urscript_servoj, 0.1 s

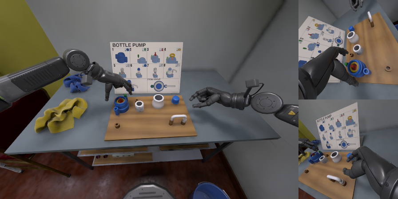R joints 107 84 -106 119 -62 24 -147, 467 -226 115, 0 82 -57, 100 1 0, 13, tips 15 27 124, 15 67 126, 7 44 74, -10 40 66, -21 39 60. L joints 101 45 -85 94 105 -62 -21, 534 125 106, -1 0 -100, -38 92 0, 96, tips 15 13 123, 24 -105 124, 6 -107 125, -10 -40 66, -21 -40 59. Torso joints 197. Base. Head -3 37. Camera 151 -5 462, 70 -4 -71, -5 -100 1
servoj([1.8639, 1.4711, -1.8491, 2.0701, -1.0887, 0.4174, -2.5694]) # right
rq_move(221) # right
set_thumb([0.015, 0.027, 0.124]) # right
set_index([0.015, 0.067, 0.126]) # right
set_middle([0.007, 0.044, 0.074]) # right
set_ring([-0.010, 0.040, 0.066]) # right
set_little([-0.021, 0.039, 0.060]) # right
servoj([1.7625, 0.7885, -1.4798, 1.6389, 1.8338, -1.0854, -0.3623]) # left
rq_move(0) # left
set_thumb([0.015, 0.013, 0.123]) # left
set_index([0.024, -0.105, 0.124]) # left
set_middle([0.006, -0.107, 0.125]) # left
set_ring([-0.010, -0.040, 0.066]) # left
set_little([-0.021, -0.040, 0.059]) # left
set_torso([0.197])
set_base([0.000, 0.000, 0.0000])
set_head([-0.0468, 0.6518])

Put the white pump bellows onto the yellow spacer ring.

servoj([1.8636, 1.4713, -1.8490, 2.0698, -1.0877, 0.4174, -2.5705]) # right
rq_move(222) # right
set_index([0.015, 0.067, 0.125]) # right
set_little([-0.021, 0.040, 0.059]) # right
servoj([1.7725, 0.7710, -1.4783, 1.6426, 1.8277, -1.0877, -0.3364]) # left
rq_move(8) # left
set_thumb([0.015, 0.007, 0.124]) # left
set_index([0.024, -0.094, 0.125]) # left
set_middle([0.006, -0.100, 0.125]) # left
set_ring([-0.010, -0.040, 0.065]) # left
set_base([0.000, 0.000, -0.0001])
set_head([-0.0492, 0.6514])
